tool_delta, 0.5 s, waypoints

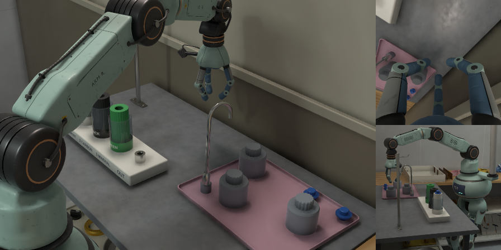R 73 646 1348, 0 100 -2, 73 1 69, 38, tips 0 -27 147, 24 14 147, -24 14 147. Base. Camera 1647, 0 49 87, 100 0 0

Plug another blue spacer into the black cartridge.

R312509543500501499499t500501500i500500500m501499500 B500500500
